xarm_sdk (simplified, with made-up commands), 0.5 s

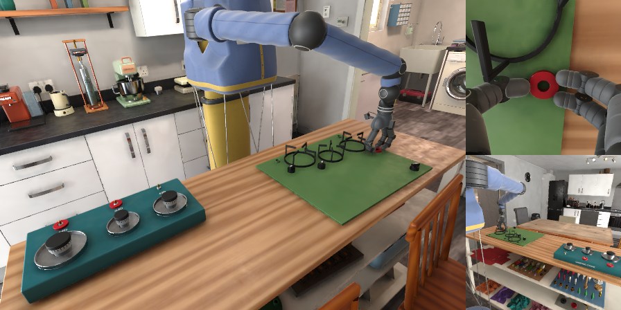R 744 257 14, 0 -1 -100, 9 100 -1, 30, tips 0 -28 158, 15 24 160, -15 25 160. Base. Camera 1282 -838 584, -76 46 -47, 55 83 -7
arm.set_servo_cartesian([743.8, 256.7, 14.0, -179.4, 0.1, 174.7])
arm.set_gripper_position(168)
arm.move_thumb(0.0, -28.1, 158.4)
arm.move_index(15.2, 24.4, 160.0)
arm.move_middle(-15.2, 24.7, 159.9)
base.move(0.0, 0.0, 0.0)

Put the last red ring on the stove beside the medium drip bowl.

arm.set_servo_cartesian([744.0, 256.5, 32.2, -179.4, 0.1, 174.7])
arm.set_gripper_position(84)
arm.move_thumb(0.0, -22.1, 156.1)
arm.move_index(15.2, 18.3, 157.9)
arm.move_middle(-15.2, 18.6, 157.8)
